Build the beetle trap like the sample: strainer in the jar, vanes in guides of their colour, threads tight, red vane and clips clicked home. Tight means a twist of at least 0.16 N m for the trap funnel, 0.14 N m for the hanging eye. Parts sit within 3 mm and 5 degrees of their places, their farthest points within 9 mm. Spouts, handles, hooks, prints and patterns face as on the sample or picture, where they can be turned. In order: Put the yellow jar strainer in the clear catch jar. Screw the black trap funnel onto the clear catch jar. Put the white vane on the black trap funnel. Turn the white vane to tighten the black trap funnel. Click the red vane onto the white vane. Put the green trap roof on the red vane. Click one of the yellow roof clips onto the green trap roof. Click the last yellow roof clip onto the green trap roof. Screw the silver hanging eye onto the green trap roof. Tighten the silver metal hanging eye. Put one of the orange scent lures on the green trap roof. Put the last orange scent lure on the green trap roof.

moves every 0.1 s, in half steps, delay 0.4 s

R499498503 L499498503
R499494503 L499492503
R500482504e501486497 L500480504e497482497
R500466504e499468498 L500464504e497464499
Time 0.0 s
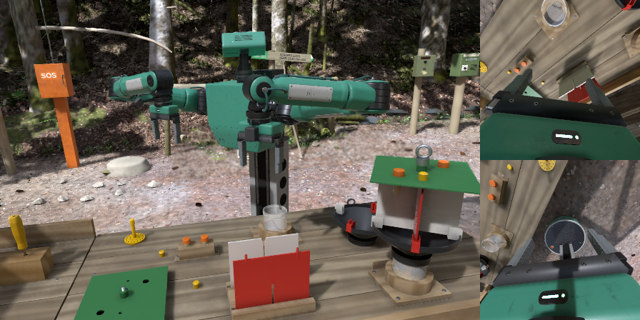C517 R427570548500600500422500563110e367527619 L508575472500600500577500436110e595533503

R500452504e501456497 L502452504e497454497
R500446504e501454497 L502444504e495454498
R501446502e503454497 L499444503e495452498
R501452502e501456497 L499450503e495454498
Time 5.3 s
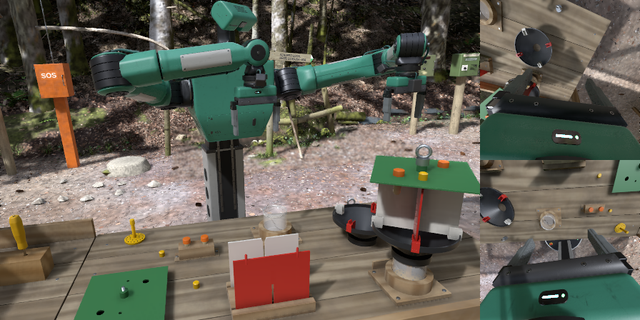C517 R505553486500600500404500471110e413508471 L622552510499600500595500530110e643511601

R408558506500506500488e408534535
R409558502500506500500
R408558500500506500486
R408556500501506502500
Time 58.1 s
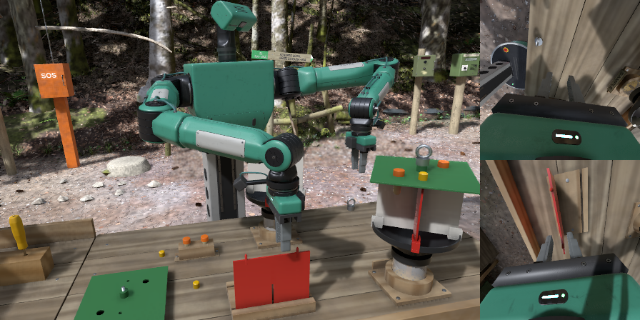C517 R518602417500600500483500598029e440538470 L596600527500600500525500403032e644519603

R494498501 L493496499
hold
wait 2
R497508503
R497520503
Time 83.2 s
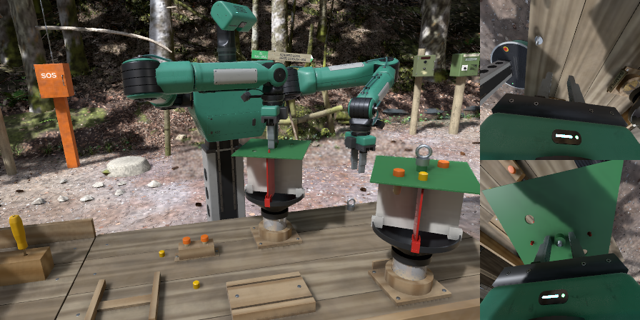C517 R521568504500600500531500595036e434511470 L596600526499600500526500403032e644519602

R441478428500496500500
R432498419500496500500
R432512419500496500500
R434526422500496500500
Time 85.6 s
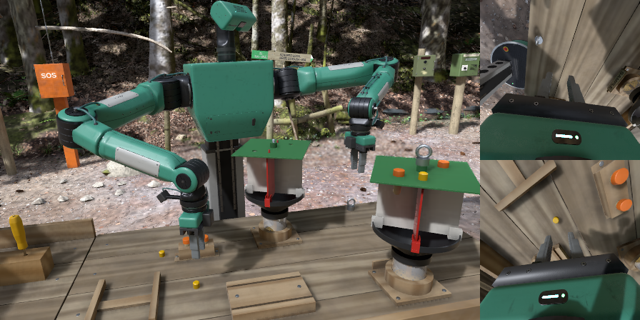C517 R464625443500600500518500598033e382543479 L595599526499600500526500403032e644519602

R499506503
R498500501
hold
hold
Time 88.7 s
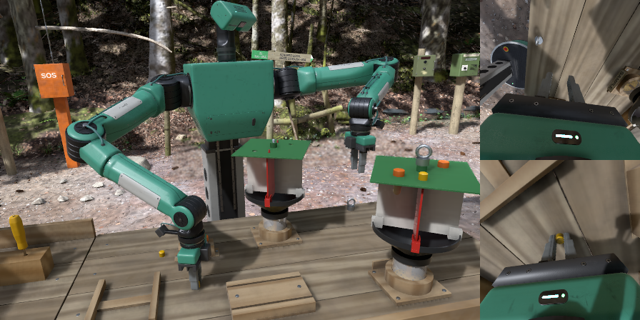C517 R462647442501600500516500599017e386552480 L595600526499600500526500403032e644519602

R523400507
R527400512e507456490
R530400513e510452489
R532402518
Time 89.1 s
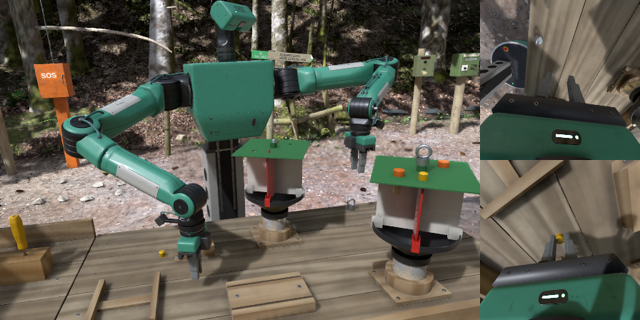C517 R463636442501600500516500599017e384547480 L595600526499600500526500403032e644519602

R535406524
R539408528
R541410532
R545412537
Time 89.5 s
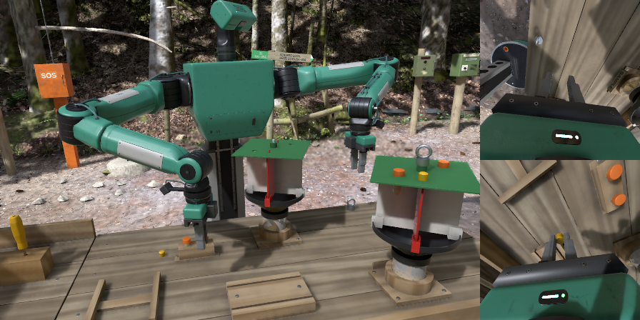C517 R469614443501600500516500599017e384538478 L595600526500600500526500403032e644519602

R547416540
R549420546
R553424549e544462487
R554430552e553460487
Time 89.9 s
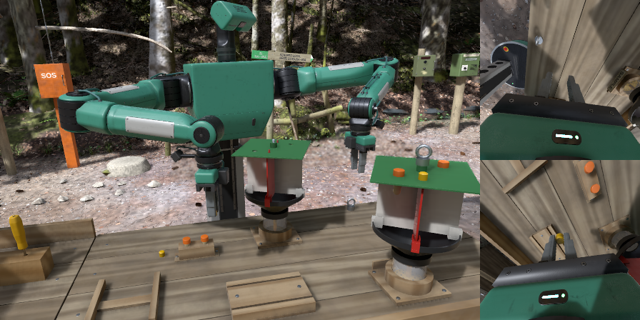C517 R477594449501600500516500599017e388530476 L595600526499600500526500403032e644519602

R557434558
R557440562
R558444566
R560452569
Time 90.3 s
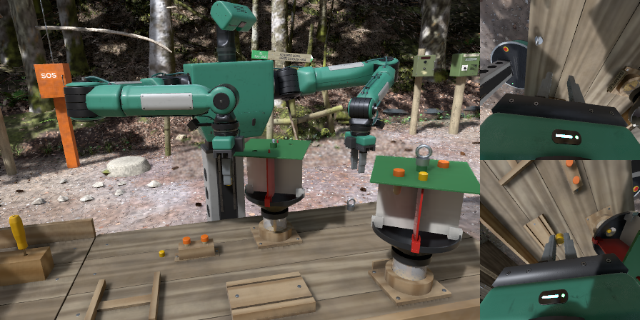C517 R488577459500600500516500599017e396522473 L595600526499600500526500403032e644519602

R561460571
R557472568
R550484563
R533498544500500500500
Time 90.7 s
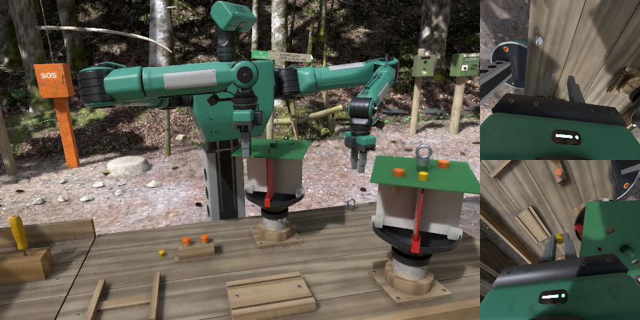C517 R501563472500600500516500599017e408514471 L596600526499600500526500403032e644519602

R515508524
R502508510
R496506502e500498500
hold
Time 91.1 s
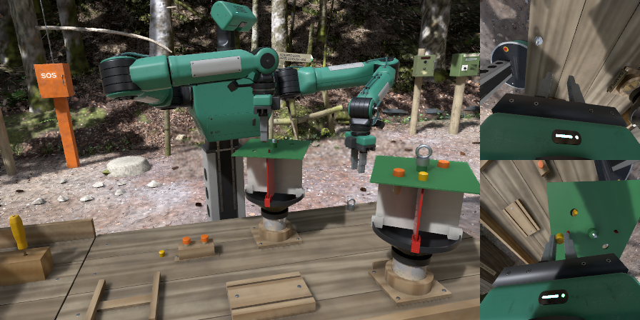C517 R514557487500600500515500599017e422509470 L596600527499600500526500403032e644519602

hold
hold
R498506501
R496516502
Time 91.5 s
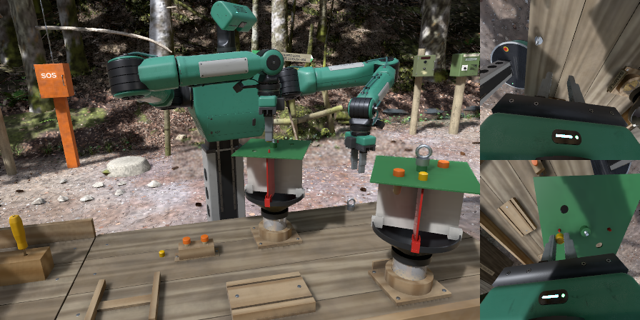C517 R516559490500600500516500599017e425509470 L595600526499600500526500403032e644519602

R496524502
R496524500
R496524502
R496520502
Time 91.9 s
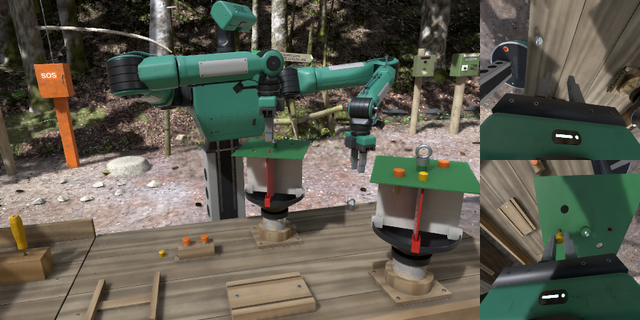C517 R517560490500600500516500599017e425509470 L596600527499600500526500403032e644519602

R498518501
R498518501
R496522502
R496526502
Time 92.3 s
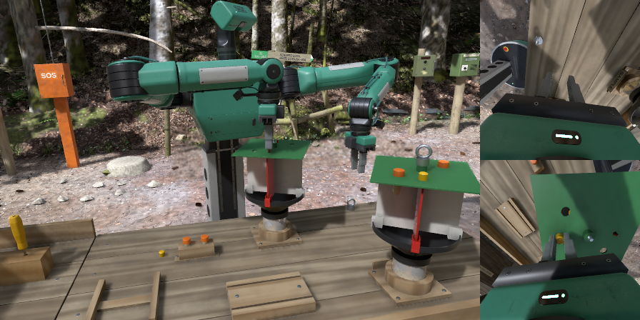C517 R516565490500600500516500599017e425512470 L596600526499600500526500403032e644519602

hold
R497526503
hold
hold
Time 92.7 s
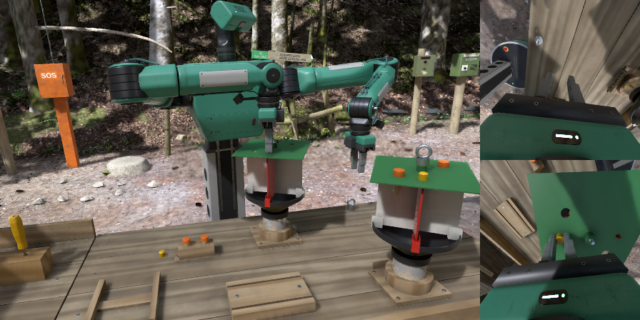C517 R516567490500600499516501599017e425513469 L595599527499600500526500403032e644519602

R497518503
R497510503
R496500502
R496494502
R496492502
hold
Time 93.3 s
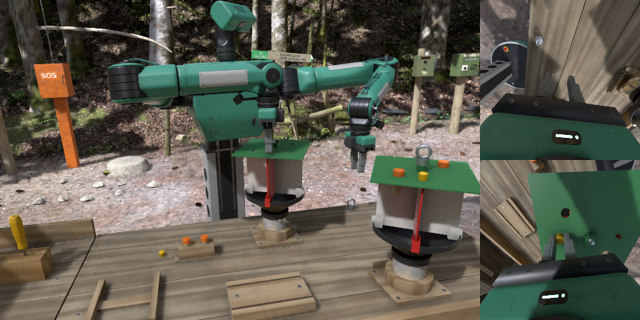C517 R517567490501600499516501599017e425513469 L595600527499600500526500403032e644519602

hold
hold
hold
R496498502
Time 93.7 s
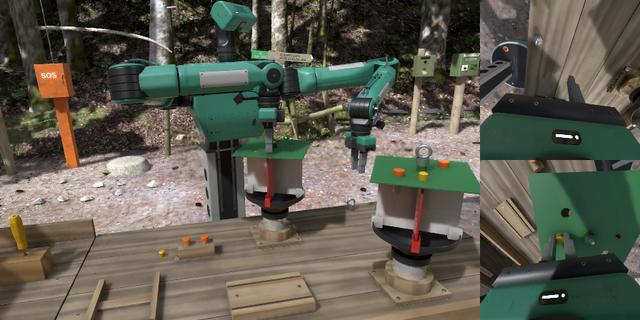C517 R517567490500600500515500599017e425513470 L596600526499600500526500403032e644519602

R496500502500500500514
hold
hold
hold
hold
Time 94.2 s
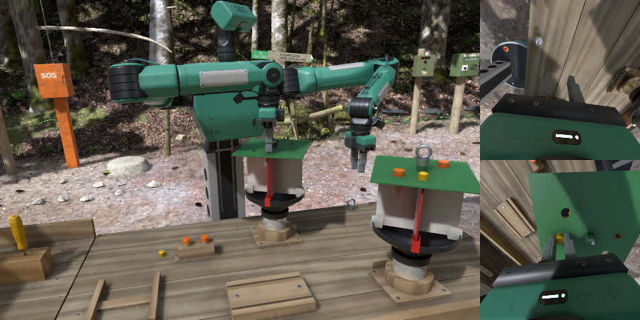C517 R517567490500600500516500599017e425513470 L596599526499600500526500403032e644519602

hold
hold
hold
R496500502
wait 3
R496486502
R493472503
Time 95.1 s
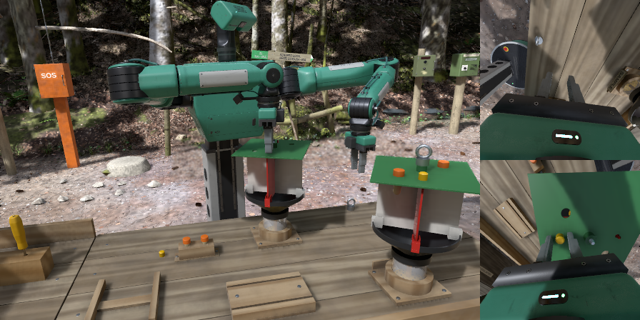C517 R516567490500600500516500599031e425513469 L596600526499600500526500403032e644519602

R473458503
R451454503
R423466504
R402486502
R397508500
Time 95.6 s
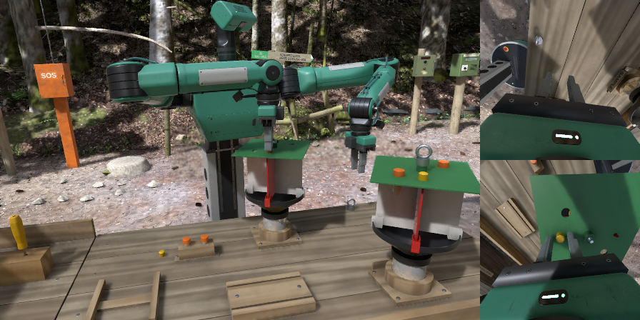C517 R516565490500600500516500599031e425512470 L596600526499600500526500403032e644519602

R398524498e400516521
R403536498
R407544498
R413554498
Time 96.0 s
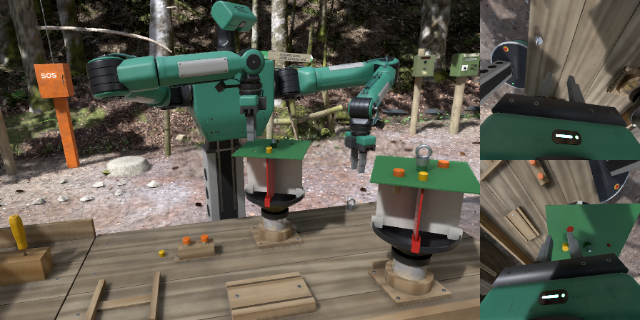C517 R501558490501600500516500599031e409510471 L596600527499600500526500403032e644519602

R417560496501500502503
R421566494
R423570495
R428572495
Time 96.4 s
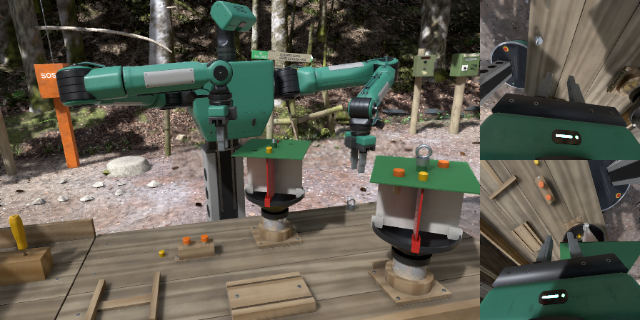C517 R480565489500600500516500599031e387515477 L596600527499600500526500403032e644519602

R431576494e439528545
R438580493
R442580493
R444582492
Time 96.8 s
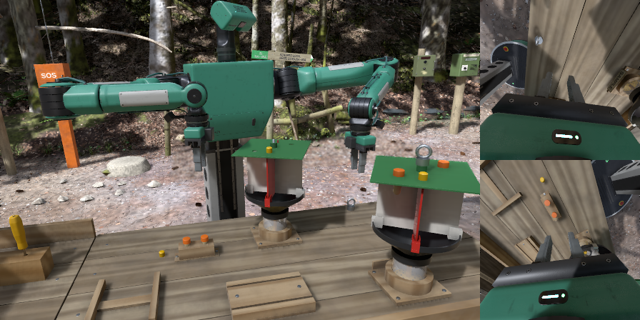C517 R463580487500600500516500599034e369524486 L595600526499600500526500403032e644519602

R444586492
R448588493499500498500
R453588493
R455590492
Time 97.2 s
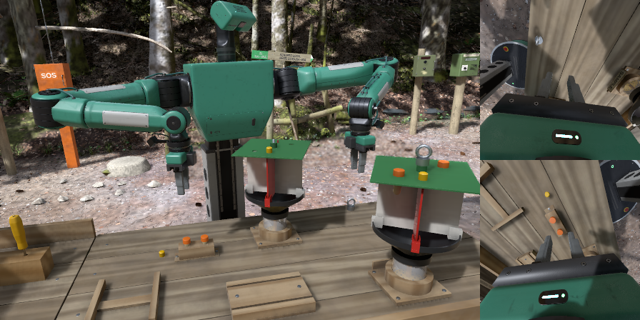C517 R449598485500600500516500599034e357531496 L595599526499600500526500403032e644519602

R457590493e494518511
R464584494e500518504
R472576495e504516498
R481554497e506512495
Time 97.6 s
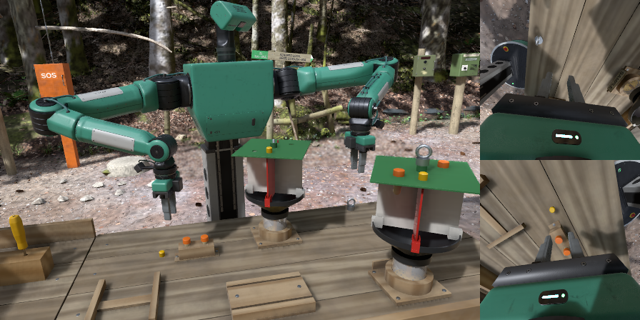C517 R438617483500600500516500599034e350537504 L595599526499600500526500403032e644519602

R493530499e508512494
R498514501
R499506503
hold
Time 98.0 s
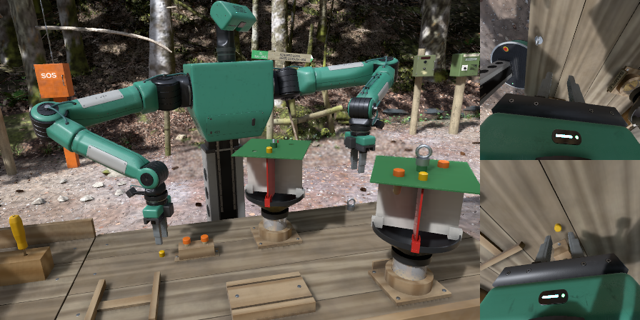C517 R430636481500600500516500599034e349541505 L595600526500600500526500403032e644519602

hold
R500498500
hold
hold
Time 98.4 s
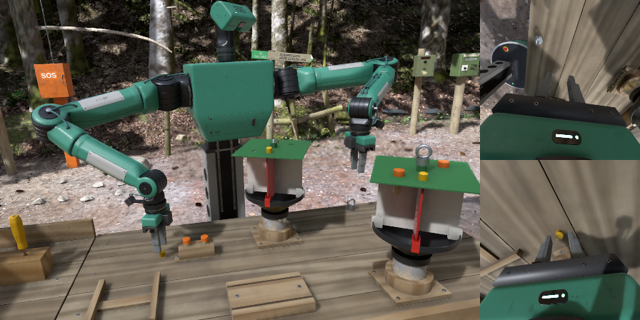C517 R429641481500600500516500599034e349543505 L595599526500600500526500403032e644519602

hold
R501498502
hold
R501498502
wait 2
R500510500
R500520500
R500524500
R501522502
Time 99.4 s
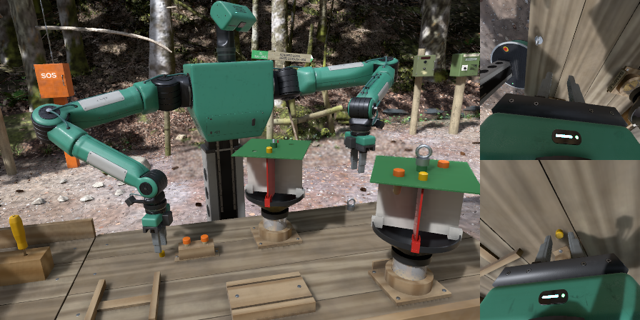C517 R429641481500600500516500599034e350543505 L595599526500600500526500403032e644519602

R501514502
hold
hold
hold
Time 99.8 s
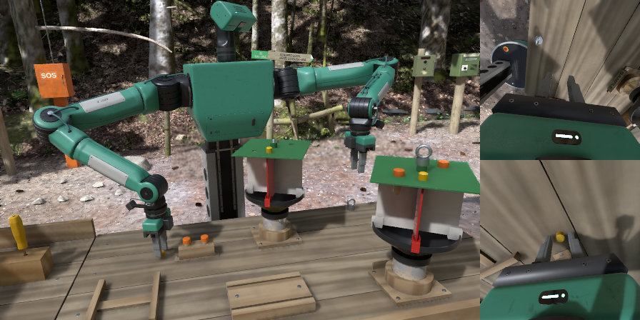C517 R429646480500600500516500599034e351544504 L595599526500600500526500403032e644519602

R499498503498500501467
hold
hold
hold
hold
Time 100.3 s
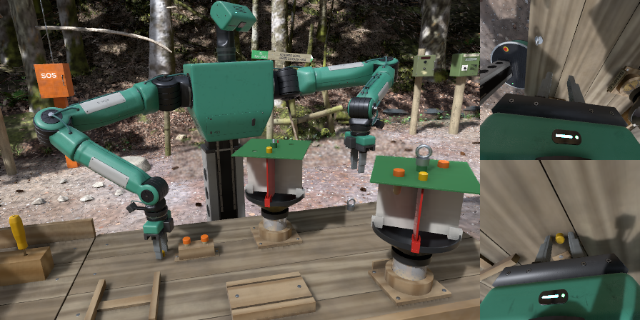C517 R429647480500600500516500599034e351545503 L595599526500600500526500403032e644519602

hold
R498486501
R501470502
R512448508
R523428516
R531412521
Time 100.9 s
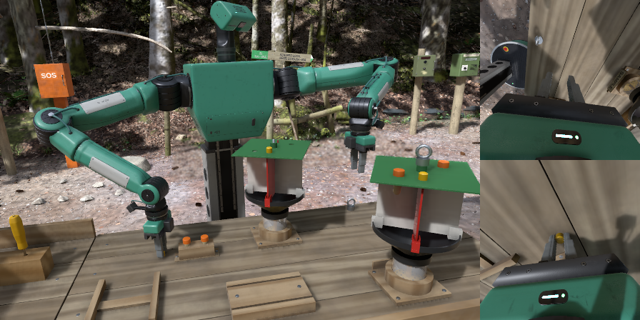C517 R429647480500600499516501599017e351545503 L595599526500600500526500403032e644519602

R537406523e508472488
R542408525
R545410526
R548410529
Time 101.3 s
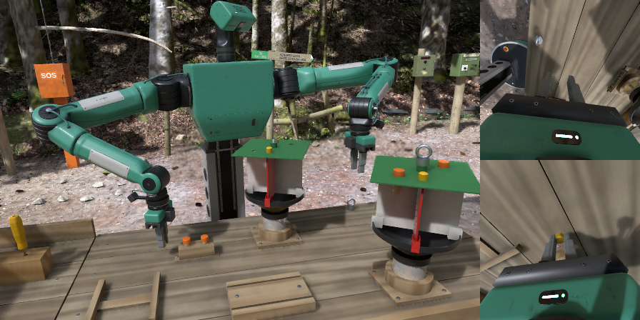C517 R432636482500600499516501599017e350542505 L595599526500600500526500403032e644519602

R551412530
R553414529
R554416528502500499500
R559418528
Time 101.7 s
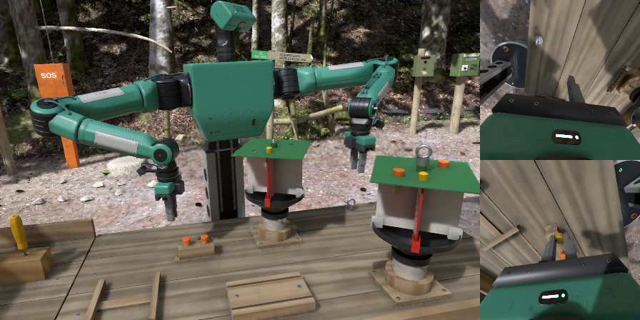C517 R440616487500600499516501599017e351537502 L595600526500600500526500403032e644519602

R561420527e566462446
R563422528e573456447 Le500494496
R566426529e581458450
R570430530
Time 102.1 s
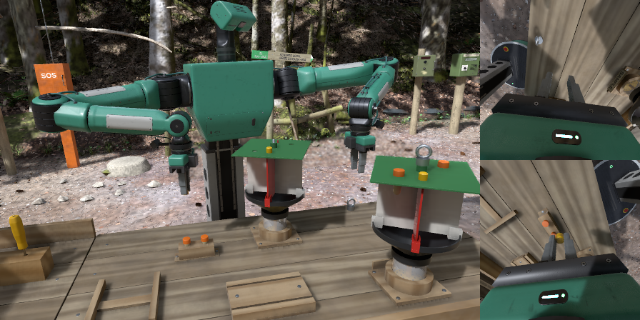C517 R452597493500600499516501599017e359532494 L595600526500600500526500403032e644519602

R572432529
R575434530
R579440530
R582446531e605456475
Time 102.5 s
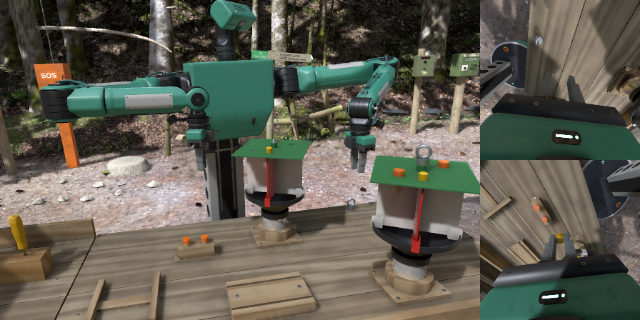C517 R466580499500600499516501599017e374524483 L595600526500600500526500403032e644519602

R586450529e608456482
R588458528e604462488
R592464529e609472493
R594476528e609480499
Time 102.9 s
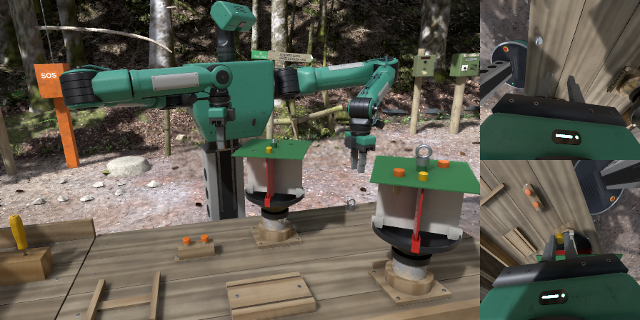C517 R483566506500600500516500599017e395515474 L595600526500600500526500403032e644519602

R594486528
R588498524
R577510520
R550518513
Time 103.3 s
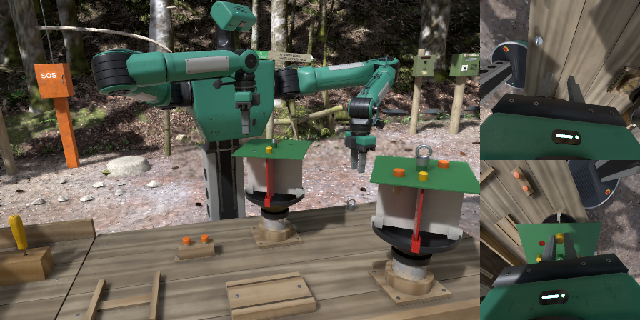C517 R503557512500600500515500599017e419506471 L596600527499600500526500403032e644519602

R522518505
R505512502
R498506501
hold
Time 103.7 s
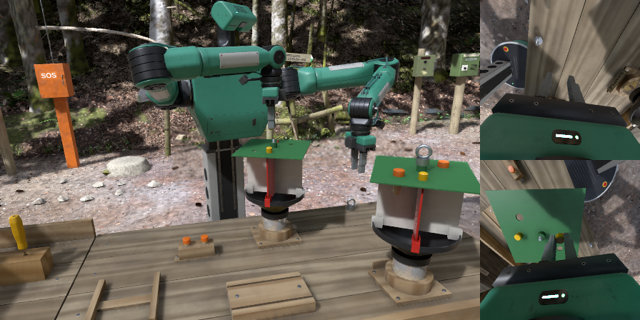C517 R523556518500600500516500599017e441504473 L596600527499600500526500403032e644519602

hold
hold
hold
hold
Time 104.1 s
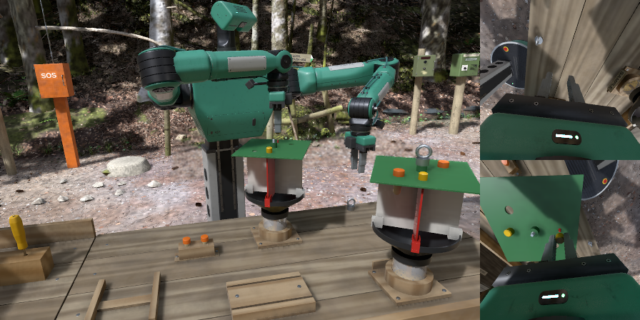C517 R526559518500600500516500599017e444506473 L595599526500600500526500403032e644519602

hold
R495498502
R493498503
hold
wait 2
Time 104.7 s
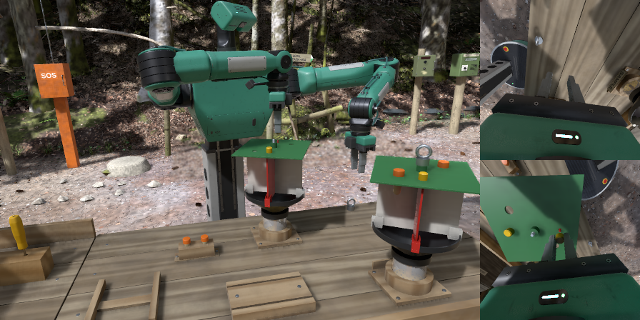C517 R526559518500600500515500599017e444506473 L596600526499600500526500403032e644519602

R498512501
R498524501
R496528502
R496526502
R496524502
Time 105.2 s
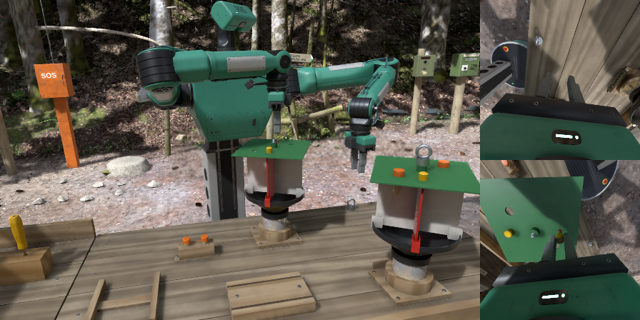C517 R526559518500600500515500599017e444506473 L596600527499600500526500403032e644519602

R496522502
R496522502
R496522502
R496524500
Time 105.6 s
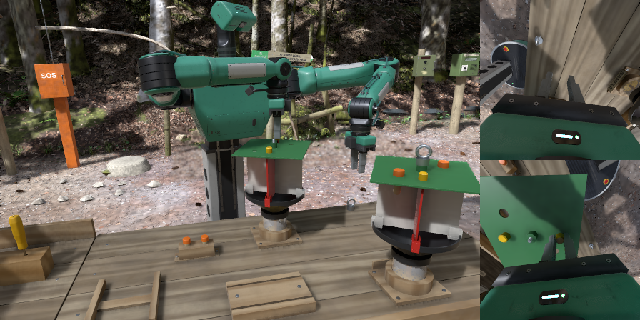C517 R526565518500600500515500599017e444509472 L596600526499600500526500403032e644519602

hold
hold
hold
hold
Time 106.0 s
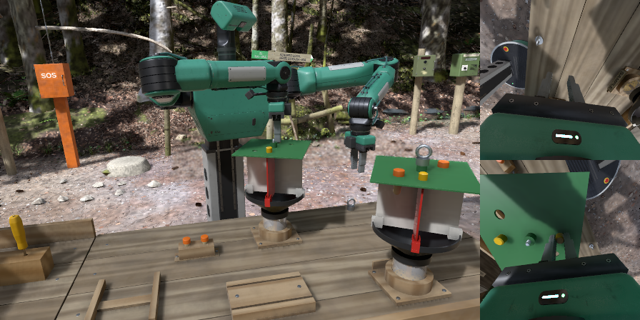C517 R526567519501600500515500599017e445510472 L595599527499600500526500403032e644519602

R495516498
R495508498
R495502498
R496496500
R496494502
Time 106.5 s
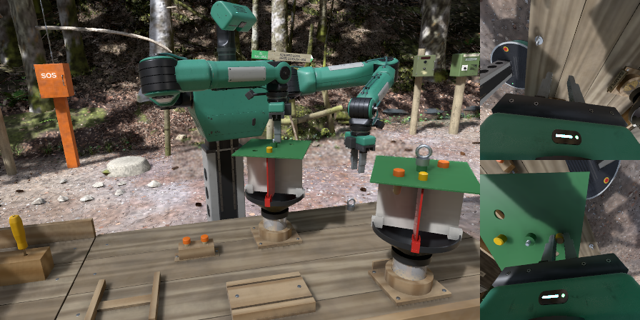C517 R526567519501600500515500599017e444511472 L596600527499600500526500403032e644519602

hold
hold
hold
hold
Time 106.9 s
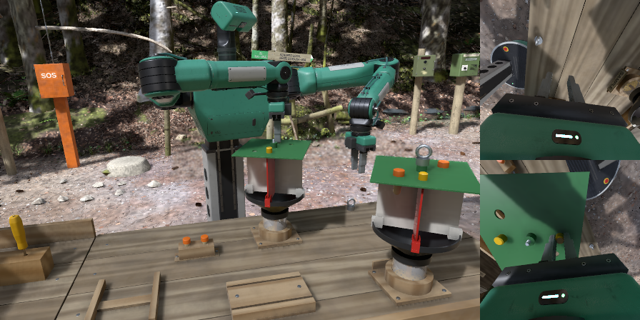C517 R526567518501600500515500599017e444510472 L596600526499600500526500403032e644519602

R496496502
hold
R496498502
R496500502498500501514
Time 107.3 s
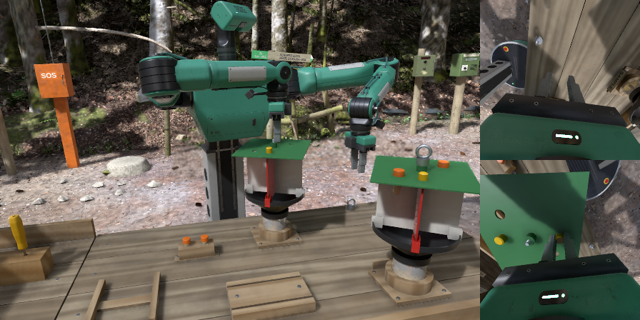C517 R526567518501600500515500599017e444510472 L596600526499600500526500403032e644519602

hold
hold
hold
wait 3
R497486503 L499506507
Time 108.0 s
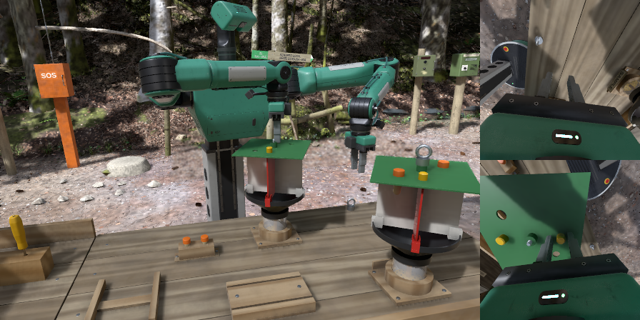C517 R526567518500600500515500599031e445510472 L596600527499600500526500403032e644519602

R494472501 L501516517
R472456497500498500500 L501532532
R446448492500494500503 L503546545
R418458484500492500500 L505560555
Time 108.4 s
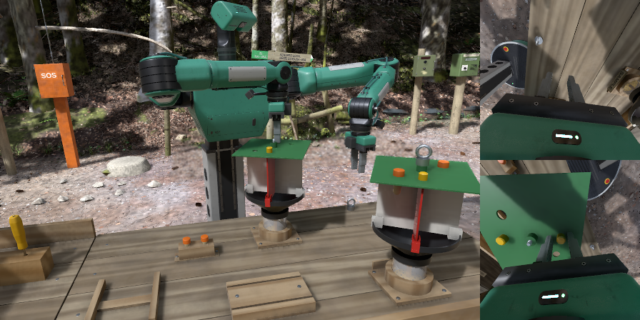C517 R526567518500600500515500599031e445510472 L596600527499600500526500403032e644519602

R402476476502492499504 L505568559e500538544
R396492468500492500500e387508498 L508572558
R398506463501490502500e385514504 L509574555e497530537
R405522460501490502500 L508568547e496524526
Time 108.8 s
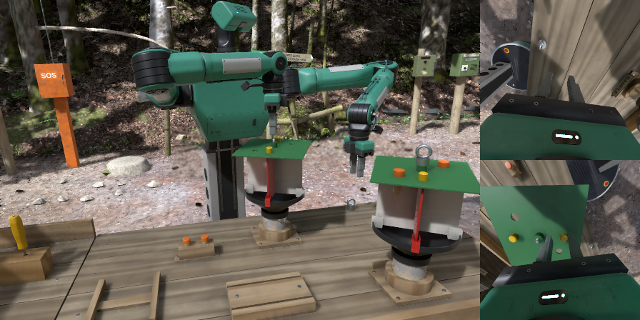C517 R520559517500600499513501599032e438506472 L597607532499600500526500403032e644523607

R408538456500492500505 L506558537e498518514
R414548451500492500500 L502538519
R420556450501492502500 L500522509
R427562450498492501500 L499512503
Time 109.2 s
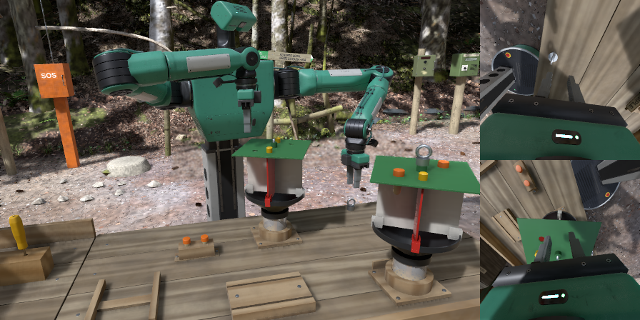C517 R499556510501600500507500600036e414507471 L598622545499600500526500403032e644530617

R433566449498492501500
R435566448500492500500 L498500501
R435568448500492500500
R435568448498494501500
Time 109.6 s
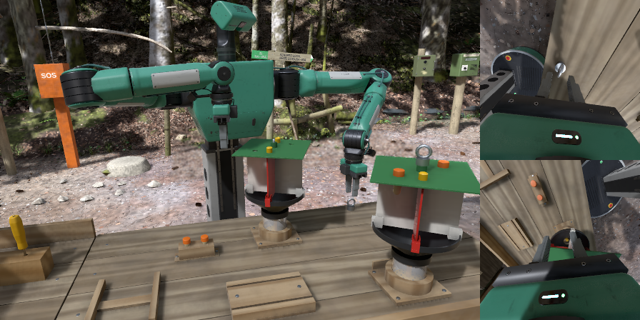C517 R481567499500600500500500600041e390517475 L599632550499600500526500403032e644532619

R435568448498494501500e443524539
R436566450500492500500e447520539
R433566449500492500500e452522539
R431564450500494500500e456516538
